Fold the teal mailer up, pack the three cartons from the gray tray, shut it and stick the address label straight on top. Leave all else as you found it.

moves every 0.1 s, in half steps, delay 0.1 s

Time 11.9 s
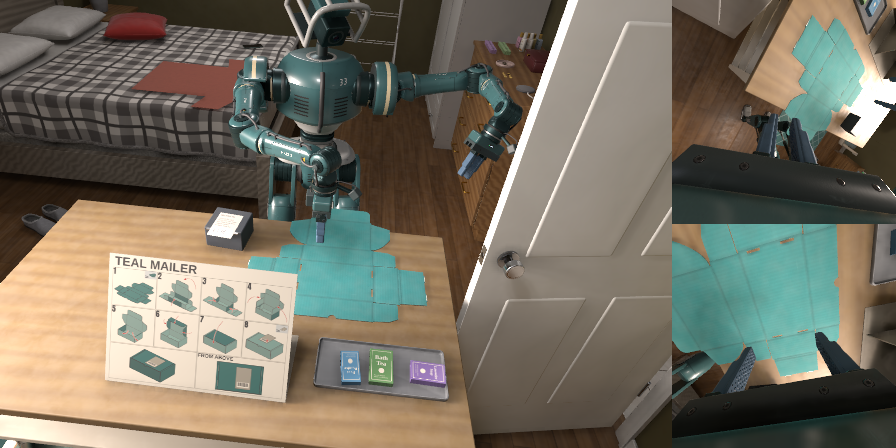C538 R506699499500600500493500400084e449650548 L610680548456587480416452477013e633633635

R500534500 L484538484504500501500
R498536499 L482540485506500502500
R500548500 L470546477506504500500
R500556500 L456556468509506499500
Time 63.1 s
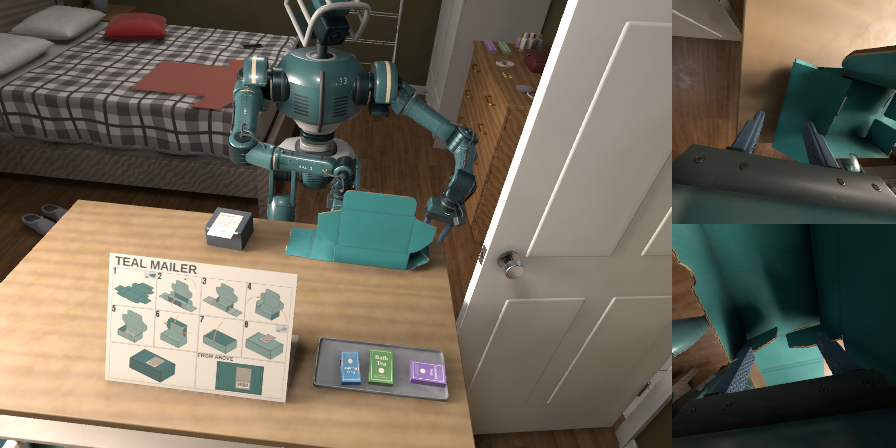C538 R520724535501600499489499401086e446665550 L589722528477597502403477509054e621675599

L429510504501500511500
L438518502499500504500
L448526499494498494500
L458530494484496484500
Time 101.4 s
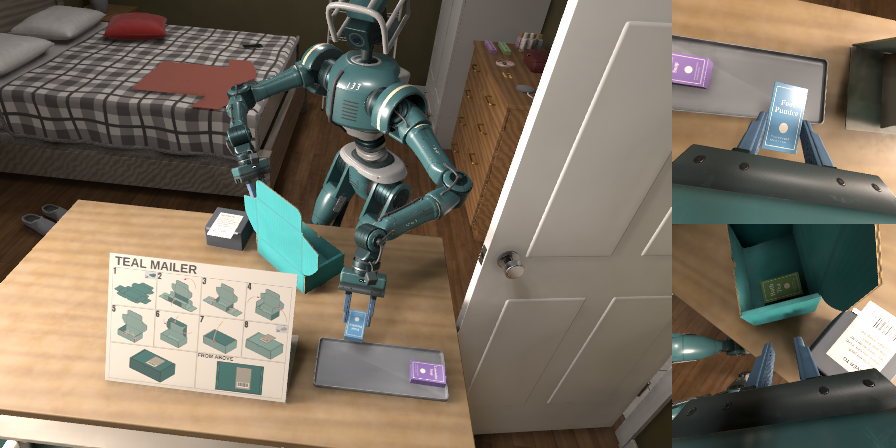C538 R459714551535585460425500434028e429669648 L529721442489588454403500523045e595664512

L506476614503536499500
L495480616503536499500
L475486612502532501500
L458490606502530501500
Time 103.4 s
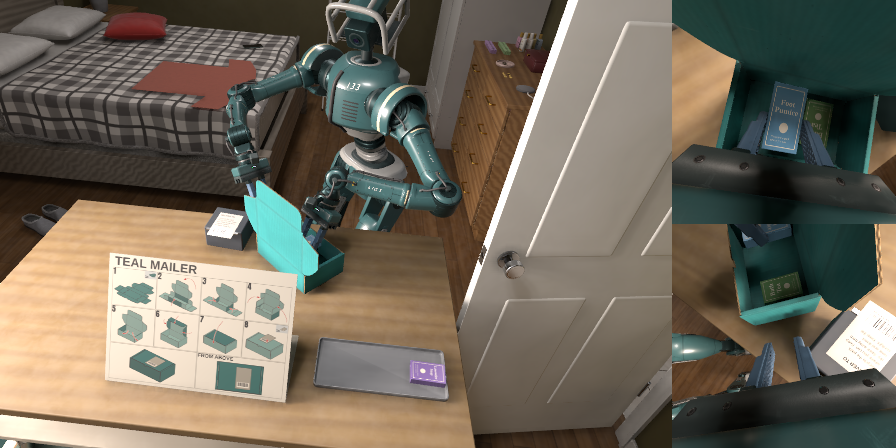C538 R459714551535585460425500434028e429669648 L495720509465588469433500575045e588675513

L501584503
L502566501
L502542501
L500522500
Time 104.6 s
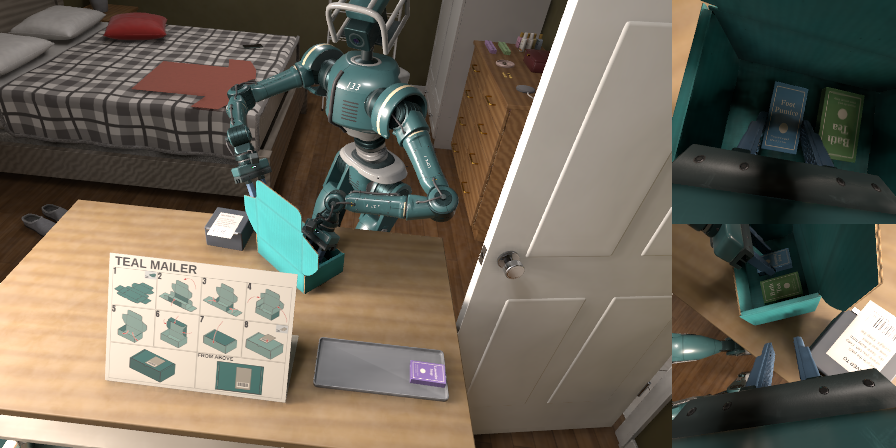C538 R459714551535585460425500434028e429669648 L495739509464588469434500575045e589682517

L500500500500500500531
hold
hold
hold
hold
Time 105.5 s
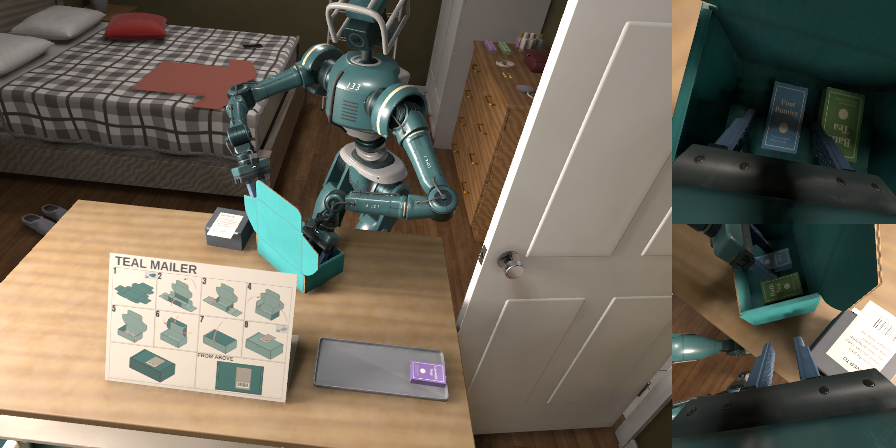C538 R459714551535585460425500434028e429669648 L495739509464588469434500575076e589682516

L498418499501500498500
L507400492501498498500
L526404473500492500500
L546428452500488500500
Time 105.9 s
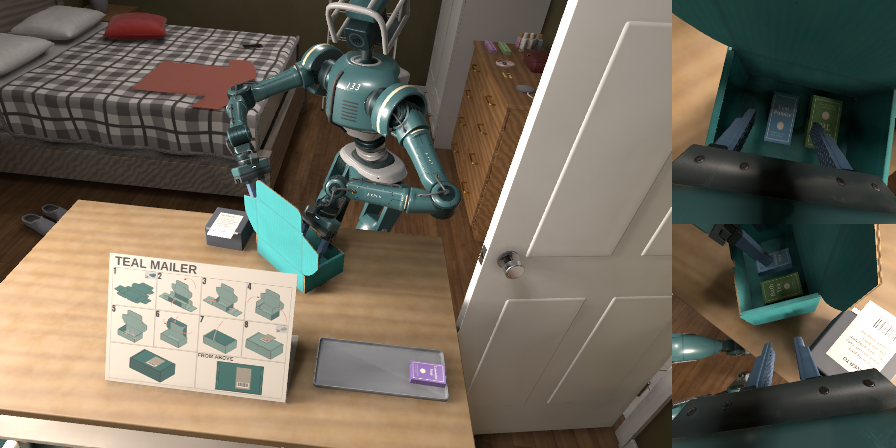C538 R459714551535585460425500434028e429669648 L495724509465588469434500575076e589676514

L565462431500482500500
L580486419500478500500
L586496413500476500500
L584496412500476500500
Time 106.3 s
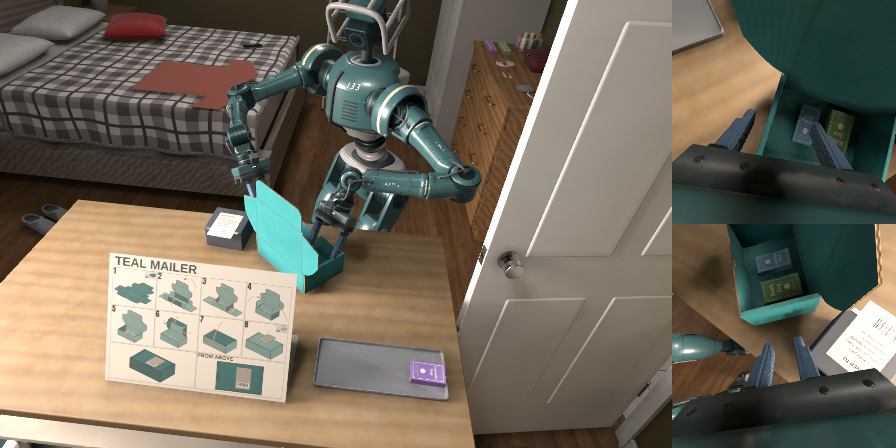C538 R459714551535585460425500434028e429669648 L508714496469588465425500566076e600659514

L583498412500476500500
L579500409499478497500
L572504404499476497500
L564508399501476498500
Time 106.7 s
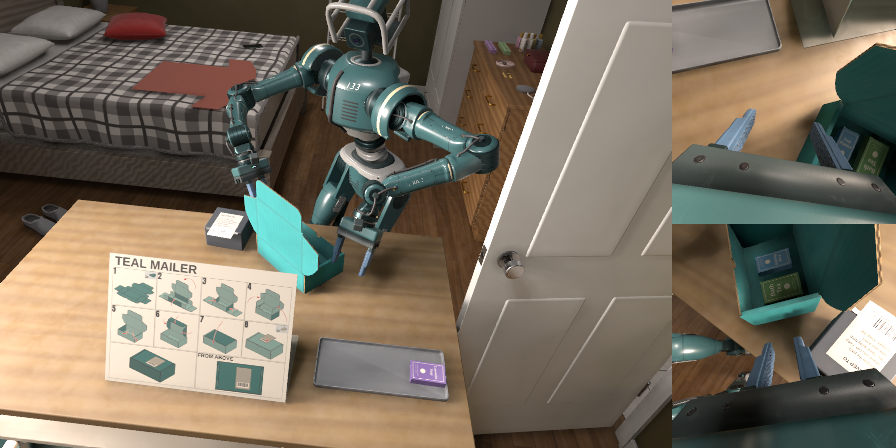C538 R459714551535585460425500434028e429669648 L526713477475588460415500553076e607640517

L553512393501474496500
L543516390500474494500
L538518388500476494500
L536520388500476494500
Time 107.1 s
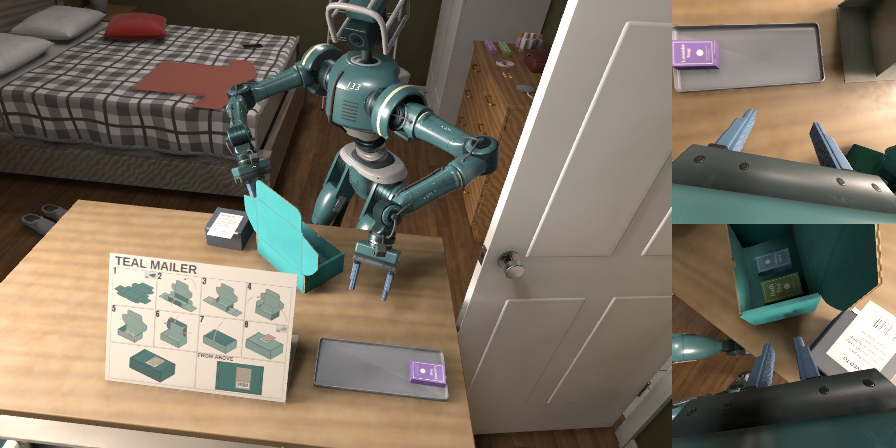C538 R459714551535585460425500434028e429669648 L537715455485589457407502536076e606644516

L538520388497476495500
L544522395499476496500e443574483
L562520405499480496500
L577518421499486496500
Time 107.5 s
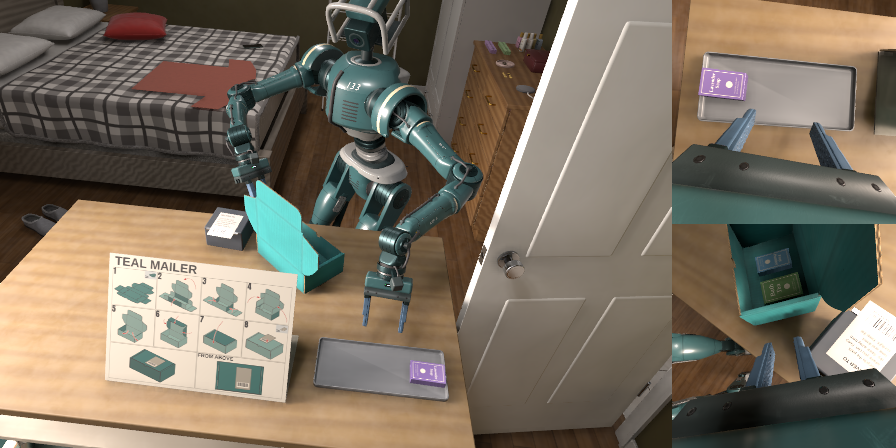C538 R459714551535585460425500434028e429669648 L547720429497590456402505518076e595664512

L594518439499492496500
L591514457499496497500
L573508472
L547504484
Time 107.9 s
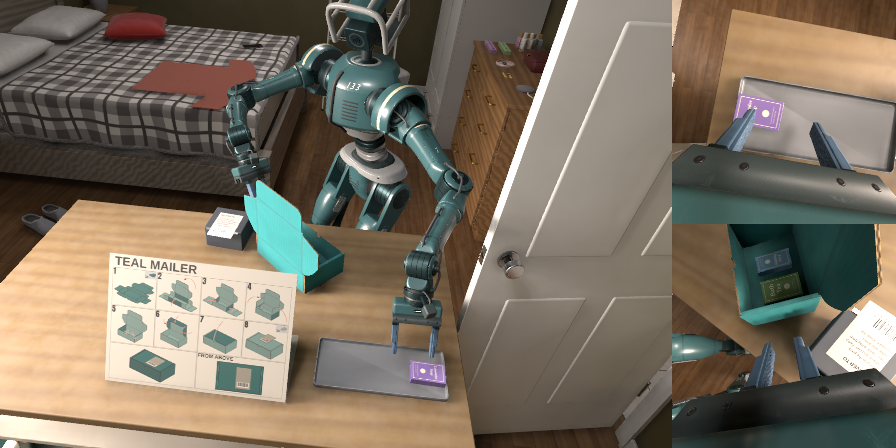C538 R459714551535585460425500434028e429669648 L566724418501590456401507513076e593665512

L522502492
hold
hold
hold
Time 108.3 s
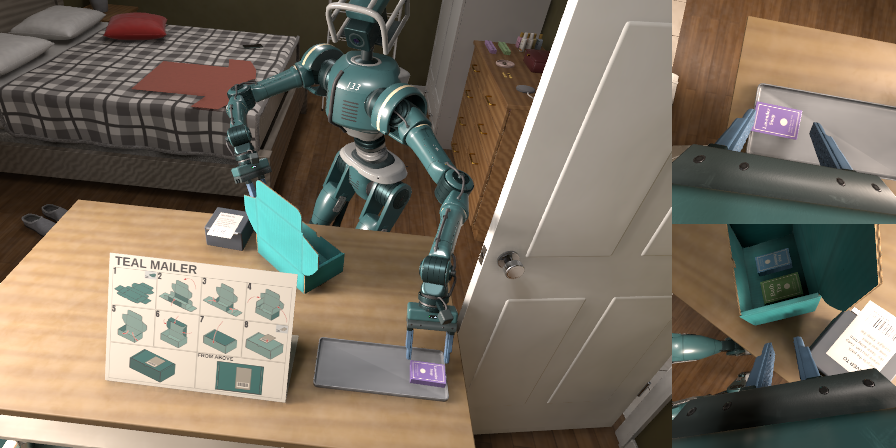C538 R459714551535585460425500434028e429669648 L570724416501590456401507513076e593665512

L502508501499500497526
L506518500
L509532497499500496500
L510540495499500496500
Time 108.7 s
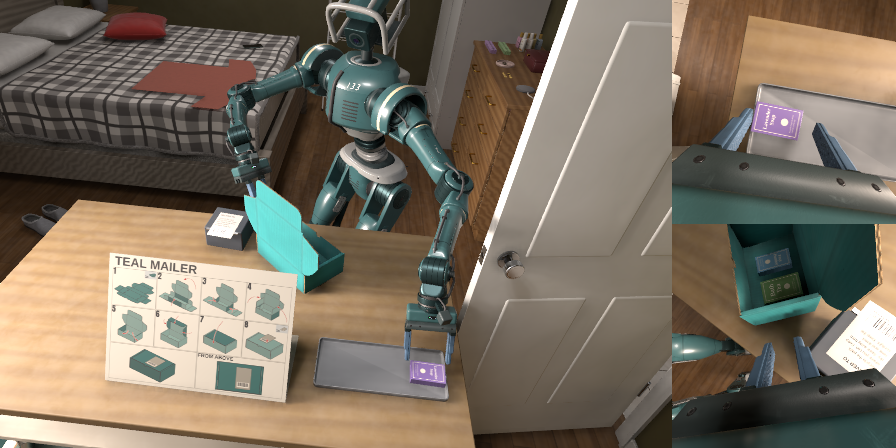C538 R459714551535585460425500434028e429669648 L571726416502589455401508513088e593666512

L505544497
L504542499
L502534501
L500524500
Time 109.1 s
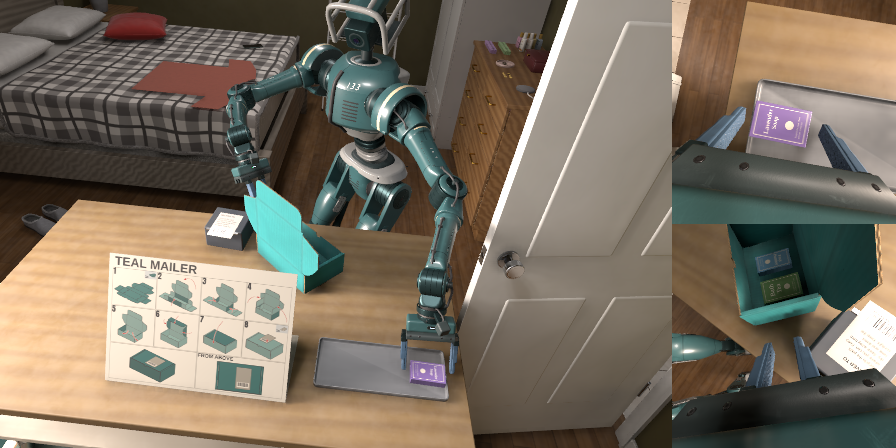C538 R459714551535585460425500434028e429669648 L572734416503589455401510513102e589670512

L500514500
L500508500
L500504500
hold
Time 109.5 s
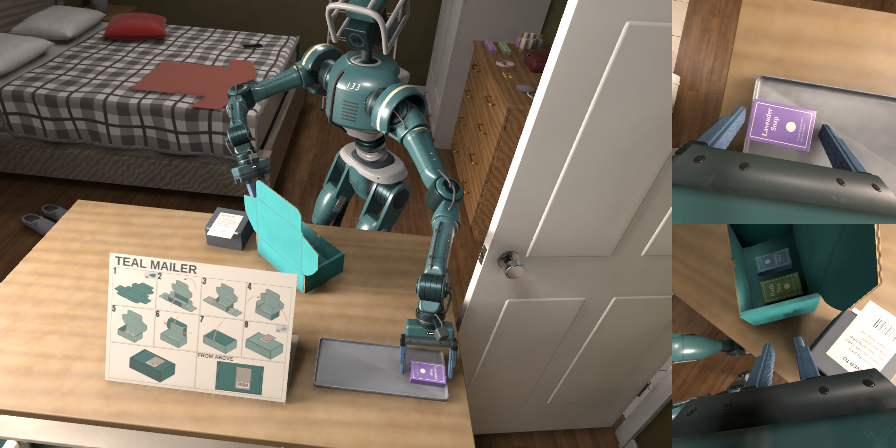C538 R459714551535585460425500434028e429669648 L572738416503589455401510513102e588672512

hold
L500500500501500498490
L497498501
L493498502
L489498501
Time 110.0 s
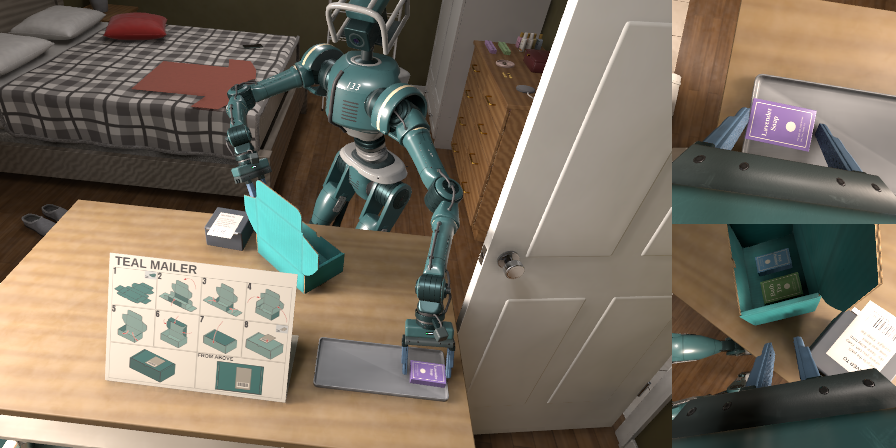C538 R459714551535585460425500434028e429669648 L572738416504589455401511513092e587672512

L485500501
L483500501
L487500502
L493500502
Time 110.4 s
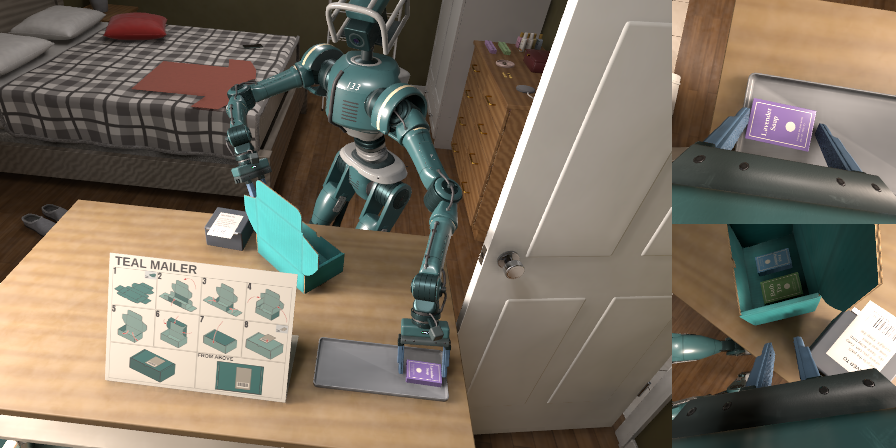C538 R459714551535585460425500434028e429669648 L569738416504589455401511513092e587672511

L497500501
hold
hold
L500502500500500506497
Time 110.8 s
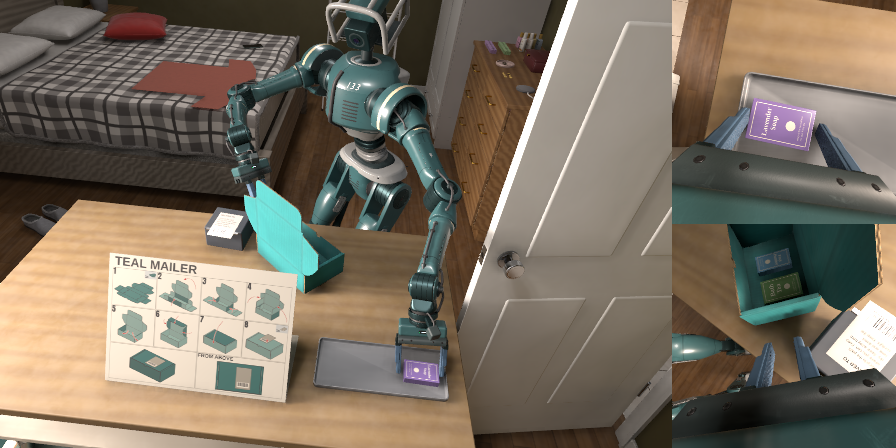C538 R459714551535585460425500434028e429669648 L568738416504589455401511513092e586673511

L500504500502500513500
L503504499501500515497
L503504499502500513500
L503502499501500509497
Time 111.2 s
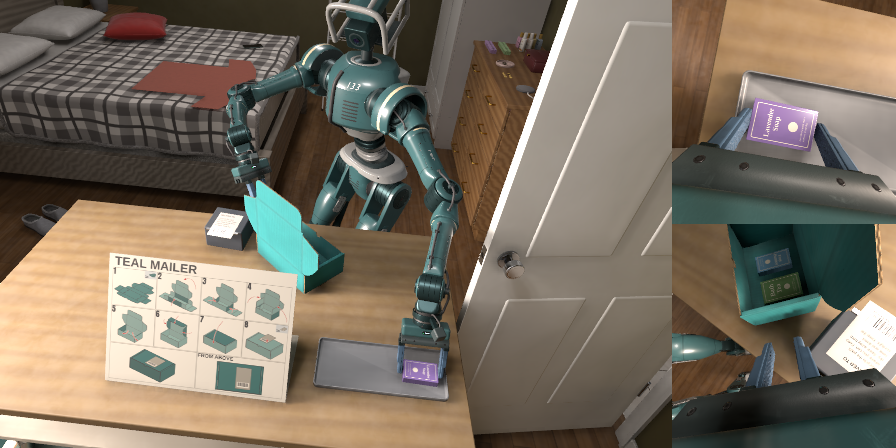C538 R459714551535585460425500434028e429669648 L568739416497590456401503513087e587673512

hold
L500502500500500500497
hold
L500498500
L500486500
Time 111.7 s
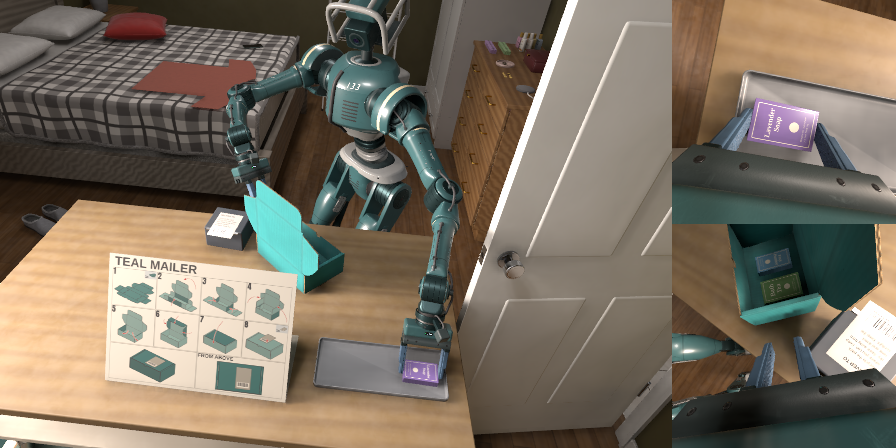C538 R459714551535585460425500434028e429669648 L568739416494590457401500513084e587673512

L497468501
L483444507
L466428514
L436436527
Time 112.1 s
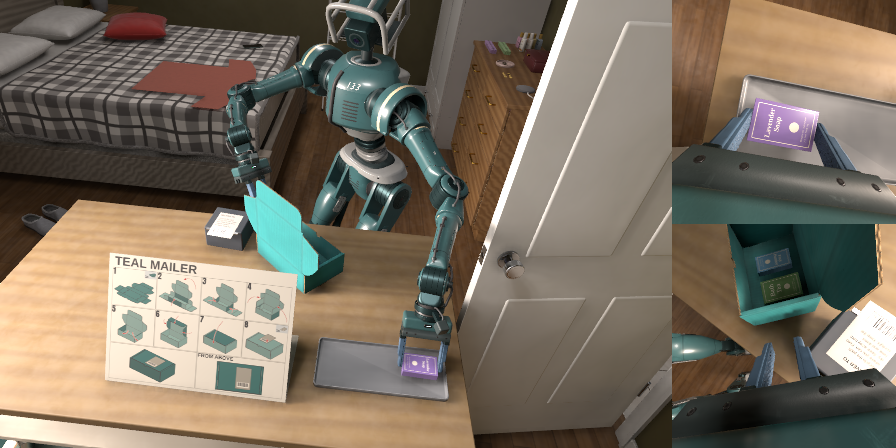C538 R459714551535585460425500434028e429669648 L566731417494590456401500513084e590670512

L413452540500502500500
L410466560500510500500
L423468578500516500500e538458506
L442474597502522501500
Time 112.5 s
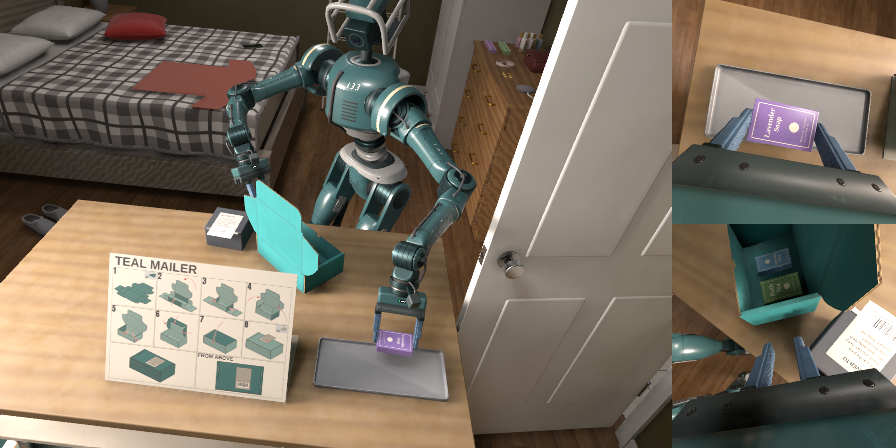C538 R459714551535585460425500434028e429669648 L549721427493590456401501517084e595665512

L455480607502528501500
L462484614502532501500
L464484614502532501500
L462486614502530501500
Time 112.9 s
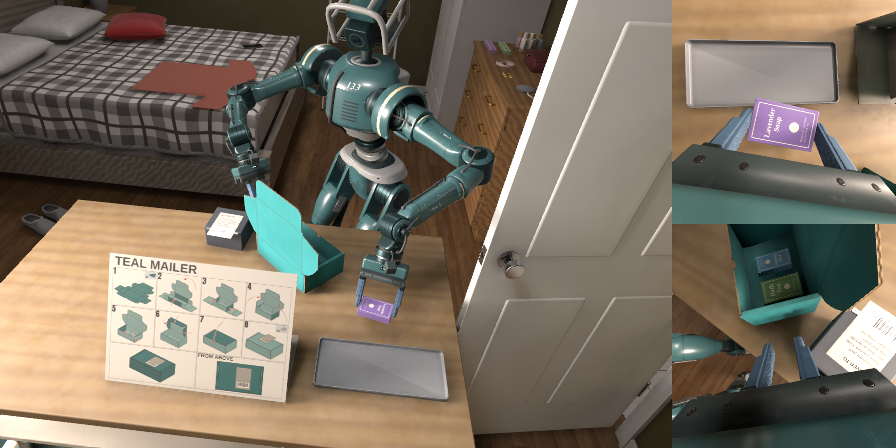C538 R459714551535585460425500434028e429669648 L540716449485590458407501536084e605649515

L456488612502530501500
L447492607502528501500
L438494602502524501500
L428498596502520501500
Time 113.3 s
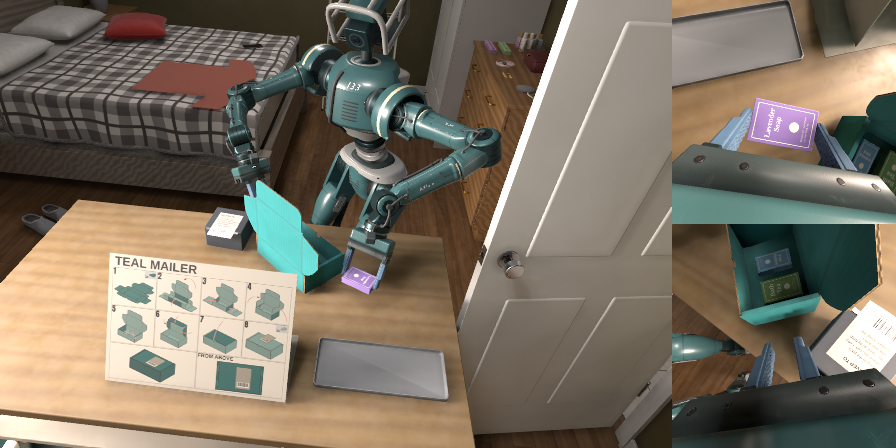C538 R459714551535585460425500434028e429669648 L530714472477590463416501554084e608637518

L419502589502518501500
L415504583502516501500
L414504581499516502500
L412504580499516502500
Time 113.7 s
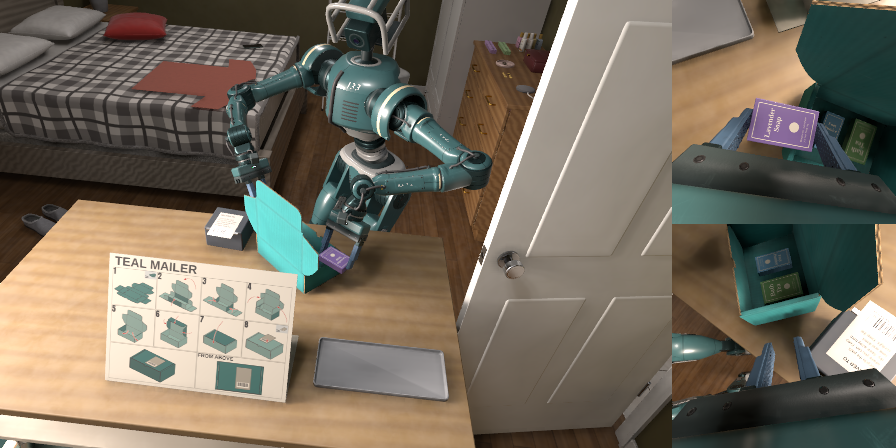C538 R459714551535585460425500434028e429669648 L513714490472590467423500564084e604652515

L412506580500514500500e420608492
L414506581500514500500e410594497
L419504576500514500500
L437504561502512501500
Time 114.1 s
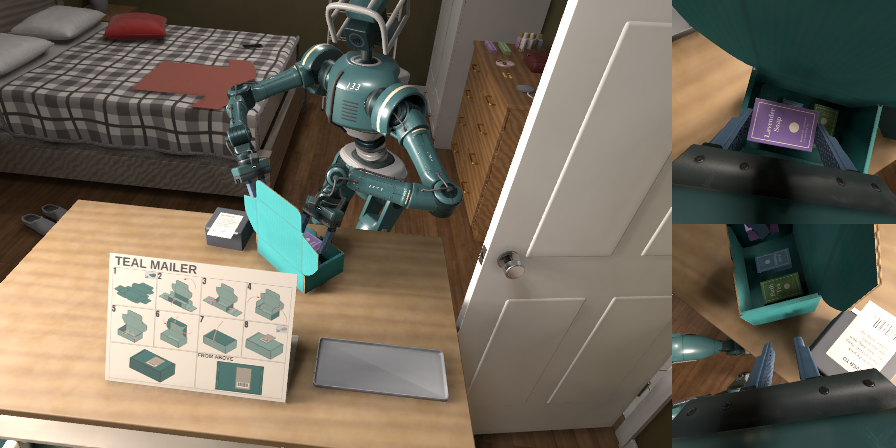C538 R459714551535585460425500434028e429669648 L493716509468590470431500573084e584680514

L457502540502508501500
L478502520500504500500
hold
hold
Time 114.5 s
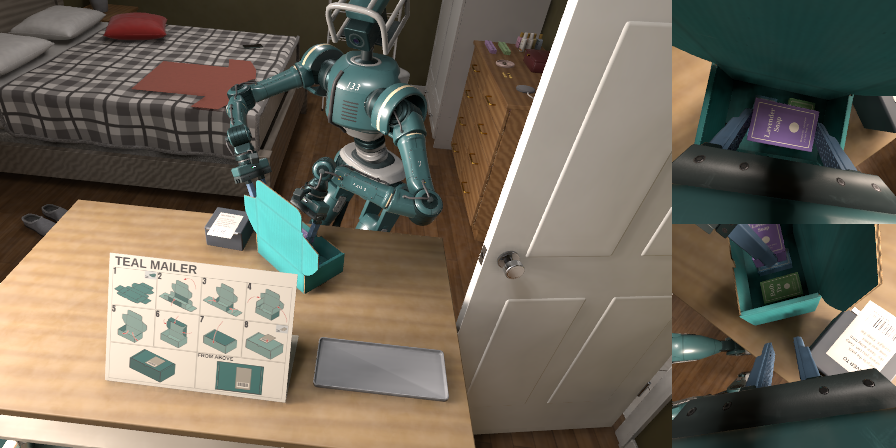C538 R459714551535585460425500434028e429669648 L487716515467590471434500575084e577684514

hold
hold
L501516498
L503534499
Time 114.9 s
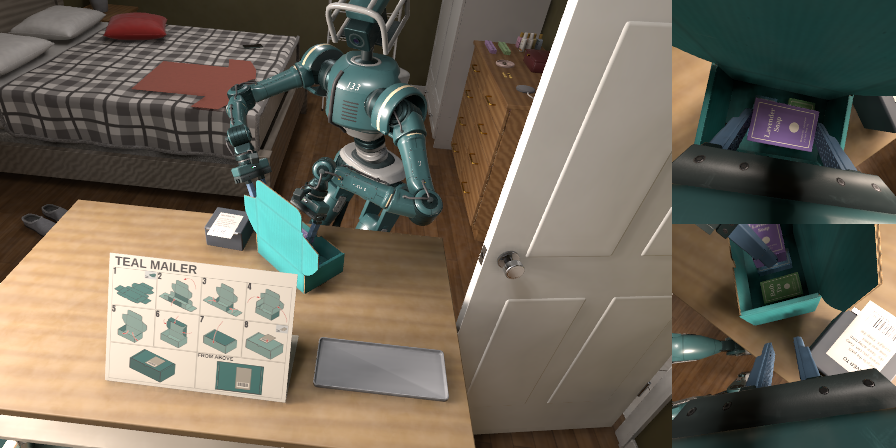C538 R459714551535585460425500434028e429669648 L487717514467590471434500575084e577684514

L503560499
L503576499
L502570501
L502552501
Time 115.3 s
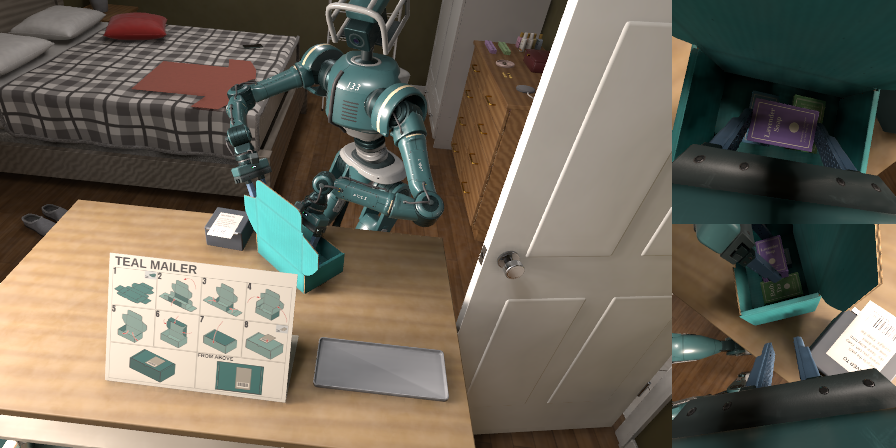C538 R459714551535585460425500434028e429669648 L488729514467590471434500575084e579687516

L500530500
L500516500
L500506500
hold
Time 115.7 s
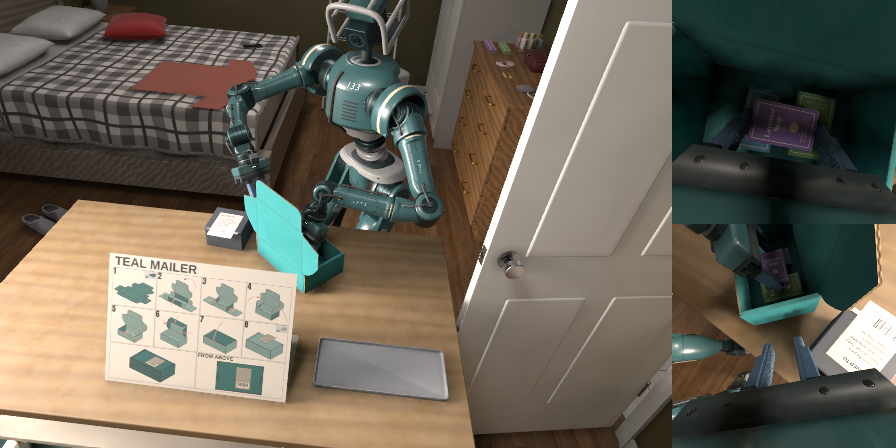C538 R459714551535585460425500434028e429669648 L488735514467590471434500575084e580689518

hold
R499500497502500501472 L500502500500500500507
R495500496 L500498500
R492500491500500500500 L500482500
R489500488 L500456500
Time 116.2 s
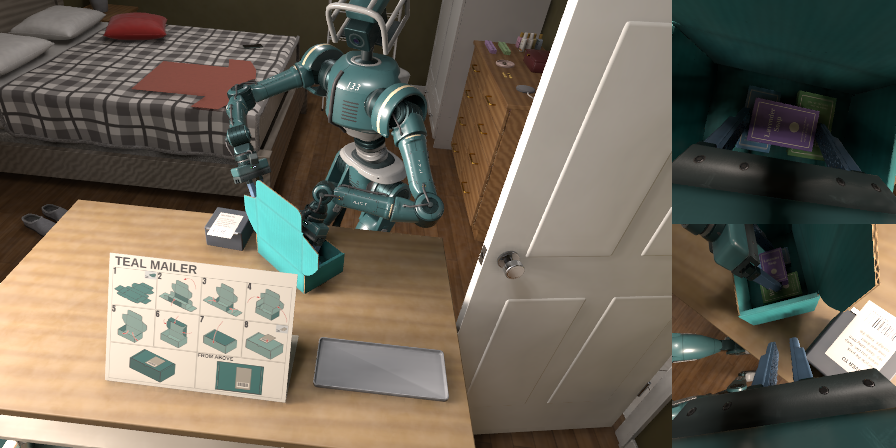C538 R458714551535585461425500434013e430669647 L488735514467590471434500575091e580689518

R486502485 L501424498500502500500
R479502480 L504404495501508498500
R477502475 L513422486501530498500
R474502472 L525454477501554496500
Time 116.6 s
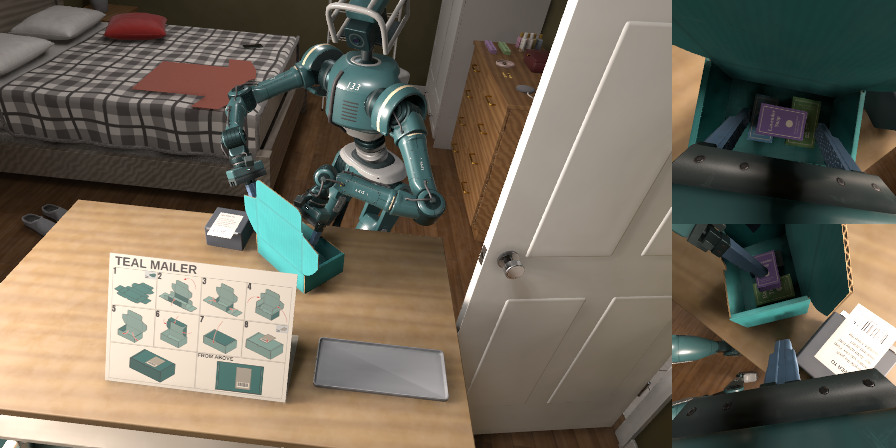C538 R455714547535585460425500434000e431669644 L488719513466590472438500578091e579685515

R472504471 L534482469499568496500
R472502470500498500500 L537496466499574496500
R472502470 L539502467499576496500
R472502470 L541504467499576496500
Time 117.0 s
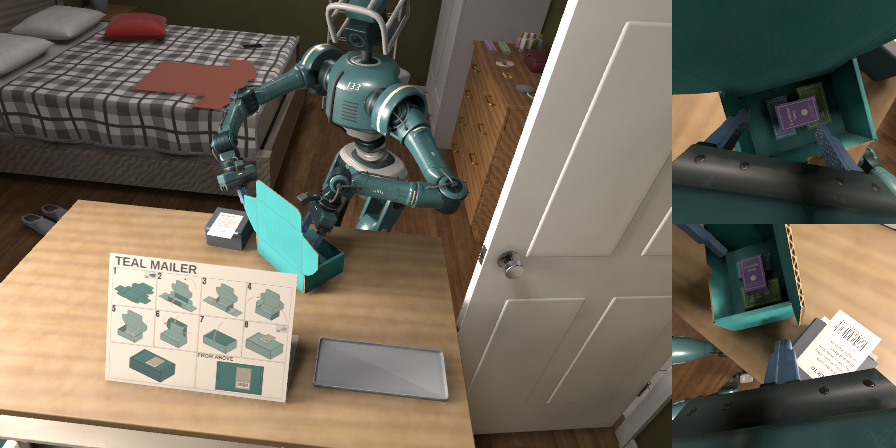C538 R449714541536585461426500433000e434668638 L495715507460591491482502598091e591672513

R470504471 L541504467499576496500
R472504470 L542504468500578494500
R486504468 L543504466500578494500
R499502466 L542508468499576496500
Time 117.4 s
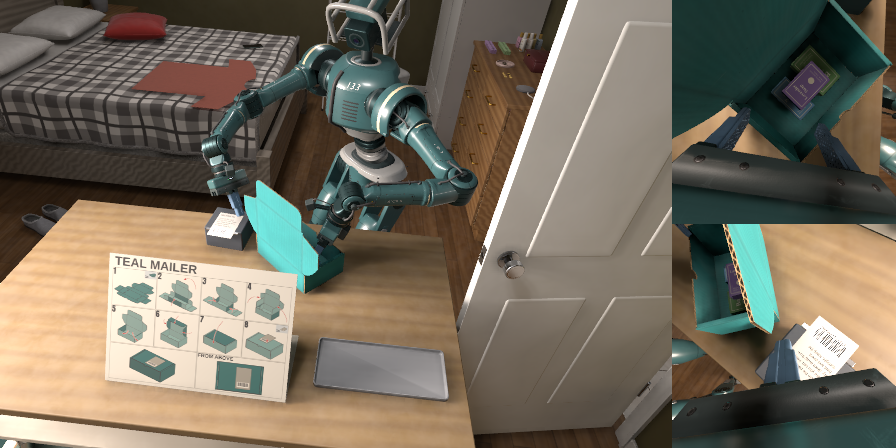C538 R444715533536585461426501433000e440667628 L505716499467593514543501590091e596664512

R512500470 L539520471499568496500
R518500479 L534534475499556496500
R518500485 L520542486499534497500
R515500488 L508540494
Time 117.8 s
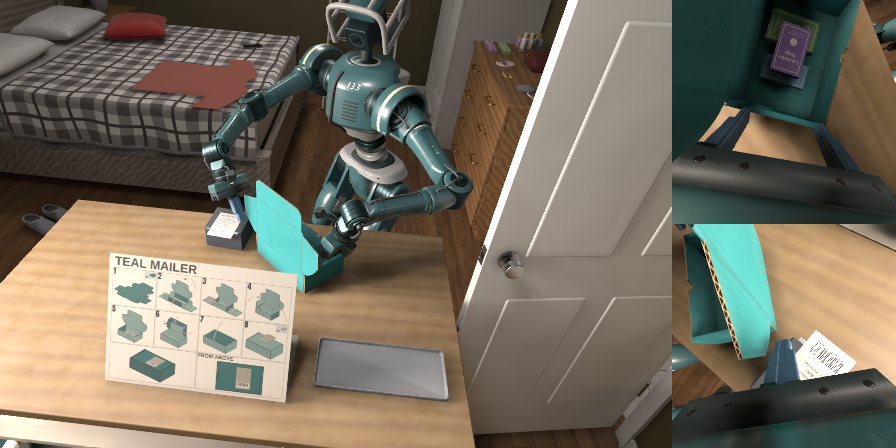C538 R446715529536585461426500433000e443666624 L512721494477594525573500568091e593667512

R511500493 L502530501500502500500
R508500496 L502526501
L502528501
hold
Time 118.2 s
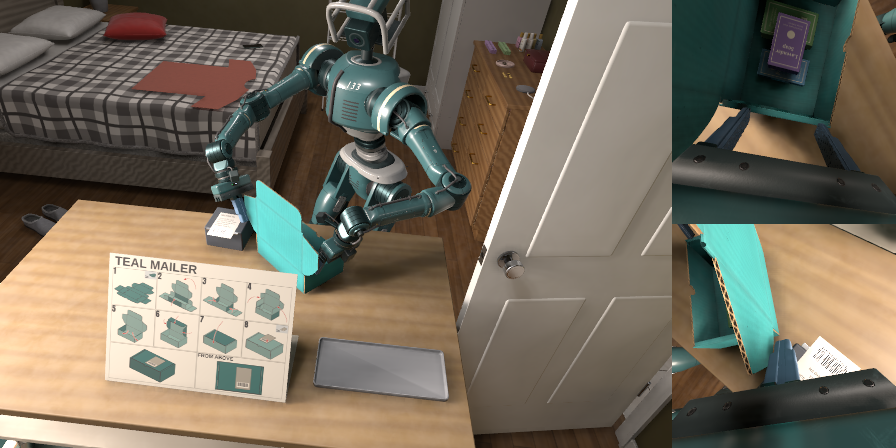C538 R448715528536585460426500433000e445666622 L512724494476593526575501566090e593669512

R499502496
hold
hold
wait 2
R497504495
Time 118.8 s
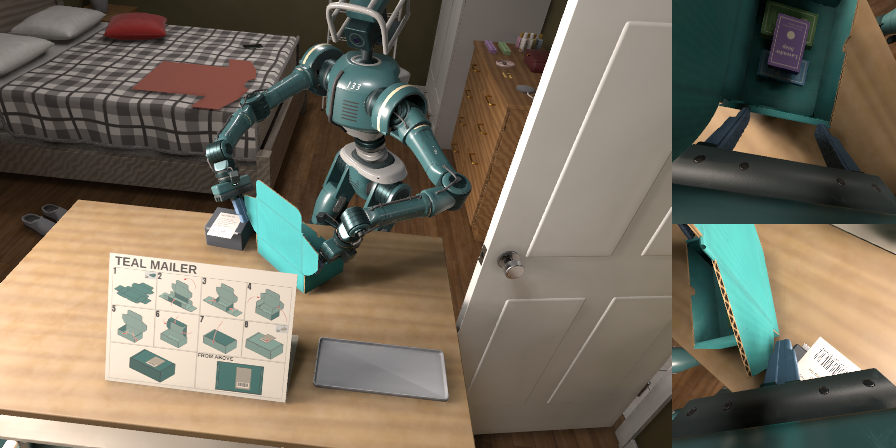C538 R449715528536585460426500433000e445666622 L512724494475593527575501566090e593669512

hold
hold
hold
R503502499
R508502503
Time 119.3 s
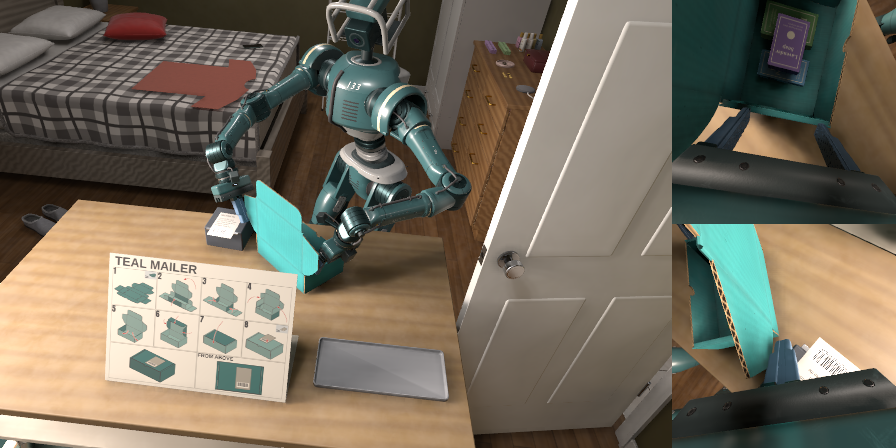C538 R448715527536585460426500433000e445666622 L512724494475593527575501566090e593669512

R514504509499500504500e480502523
R525504515499502508500e472500533
R537502517499506510500e470498534
R549500512496508513500e475500532
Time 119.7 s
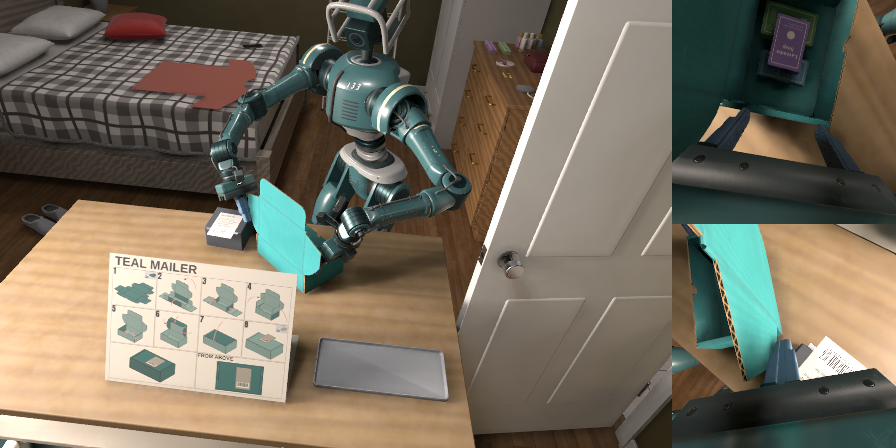C538 R451715530533585460425497433000e442666626 L512724494475593527575501566090e593669512

R554500501492512518500e482496521
R558500490488514523500
R554502478485516531500
R549502468487516538500
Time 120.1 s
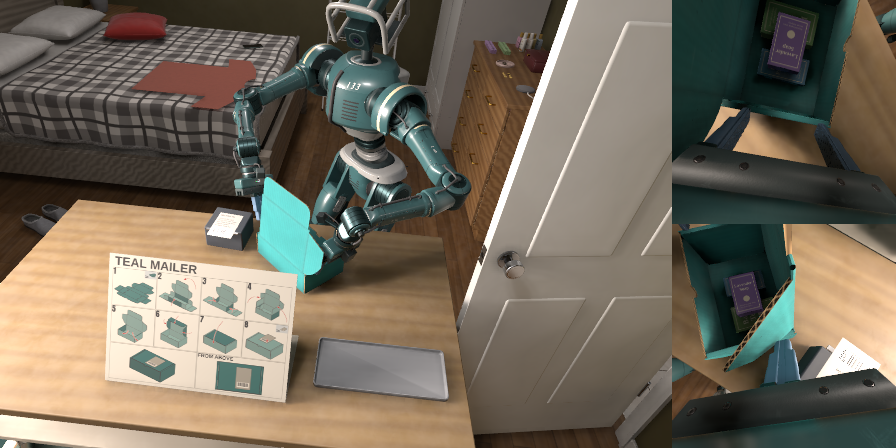C538 R461715531517586453421483441000e438665631 L512724494476593527575501566090e593669512

R539500458492516544500
R525500449497514546500
R511500449500510542500
R501500454503506535500
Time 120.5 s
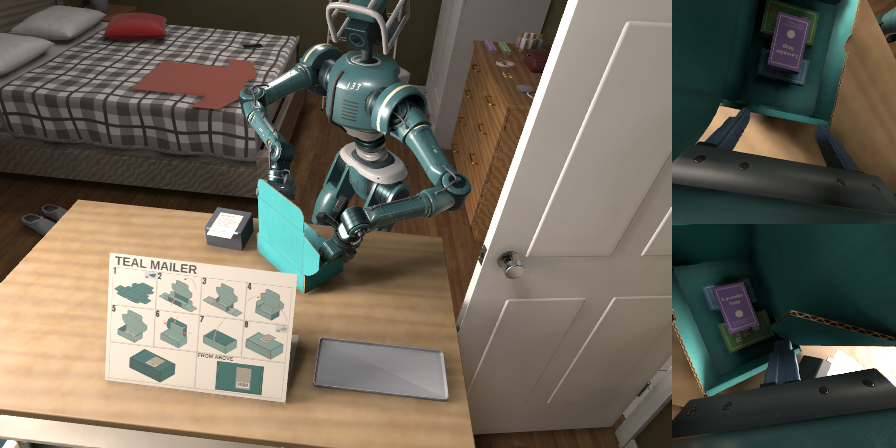C538 R469716525485584447424456452000e445661621 L512724494476593527575501566090e592669512

R491498463501504522500
R490498473501502511500
R489500482
R492502487
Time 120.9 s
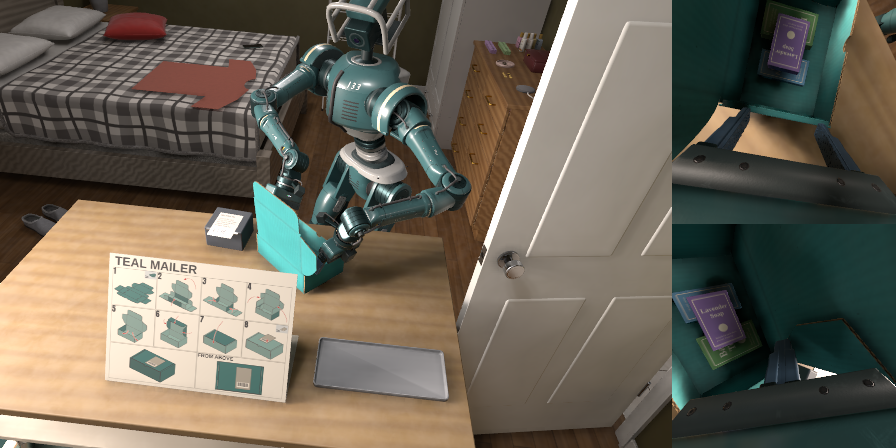C538 R468715518469580449431444454000e454659613 L512724494476593527575501566090e592669512

hold
hold
hold
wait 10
R509502510503498491540 L503510503497500495460
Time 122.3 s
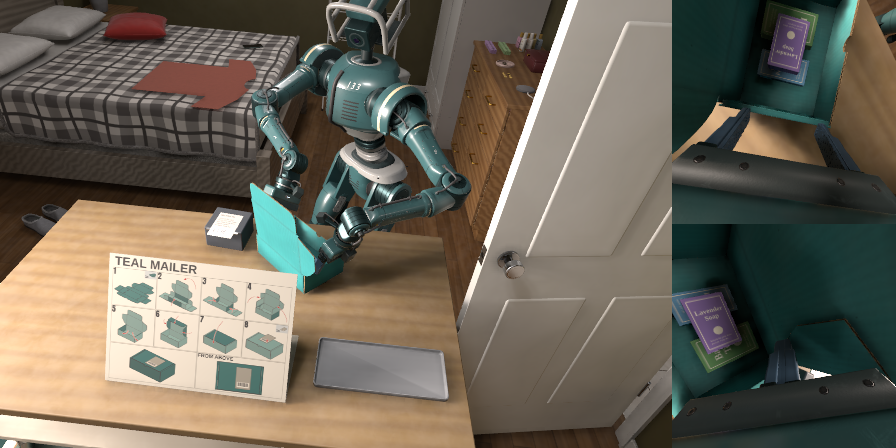C538 R467715517469580449432444454000e454659612 L512724494476593527575501566090e592669512

R521502526508496482540 L504490501499500497460
R531500553515492467540e460498531 L511464485504502501460
R535498577521488456540 L515440461509502510460
R522498590525484449540 L519450430516500514460
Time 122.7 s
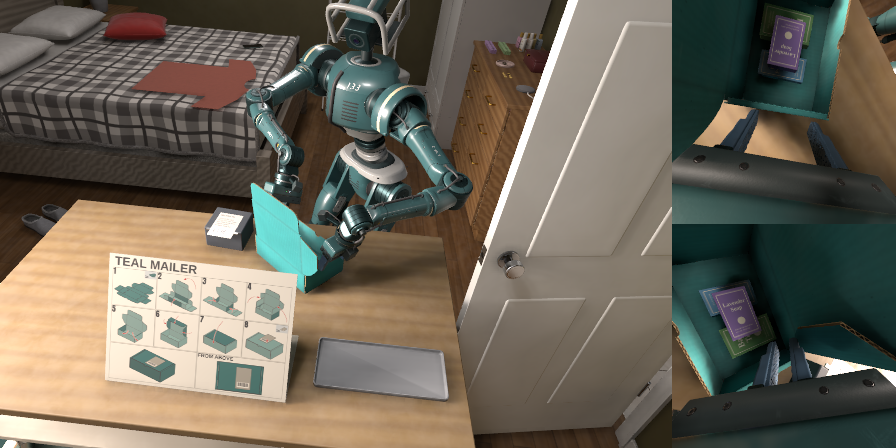C538 R472715524485588454425460447021e450659616 L514719492475593529576500565064e593667512

R508508589527482450540 L512476407521500518460
R504534565524484460540 L479498404516500514460
R508556539520488471533 L441506419508500507460
R509558518514494484500 L415508446501500503467
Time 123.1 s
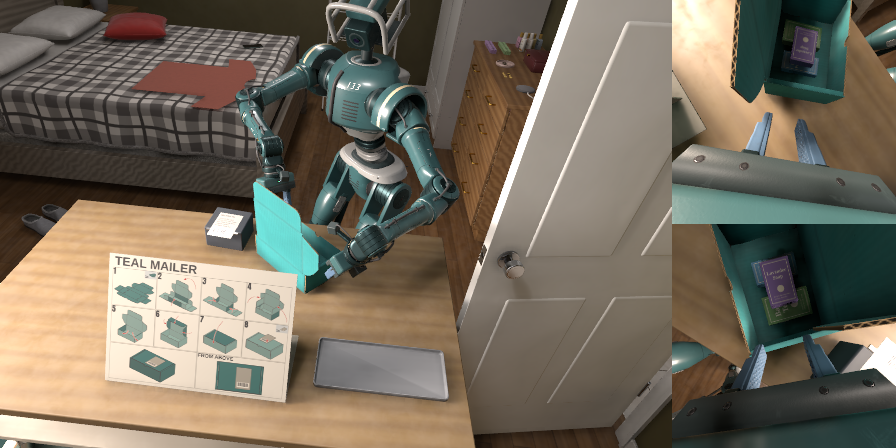C538 R474719540518594470425494434057e440664627 L513714474466585540576500565028e584670510

R504542506 L413508471
R501530504 L436506502
R504534506 L463504521
L485504518
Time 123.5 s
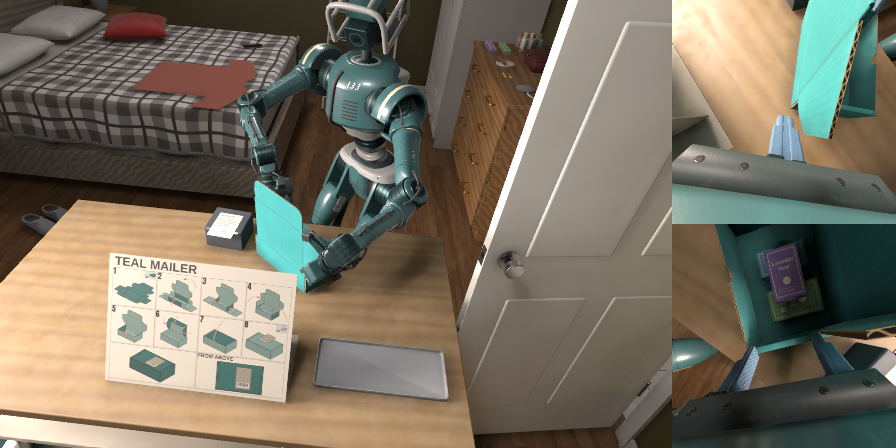C538 R474723540524593473425500433075e441668627 L498715470465585540576500565000e562672508

R504534508
hold
R504534508503498505500
hold
hold
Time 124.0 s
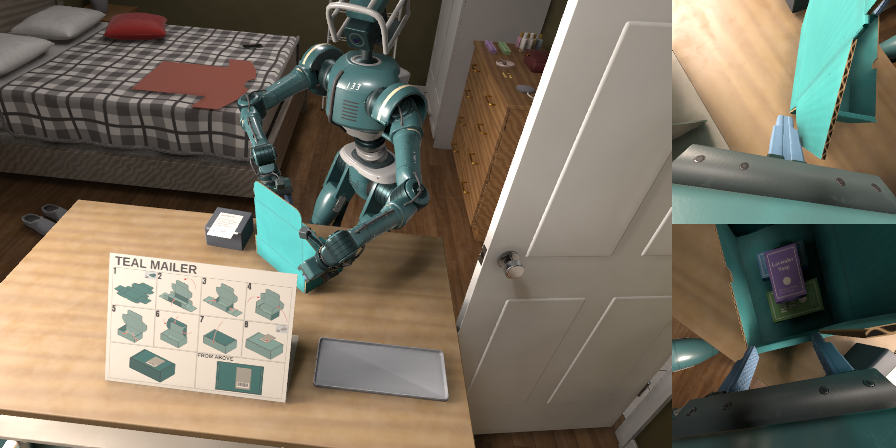C538 R474723540525593473426501433075e441669627 L497715472465585540576501565000e563673508

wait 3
L499502496
hold
hold
L498502499
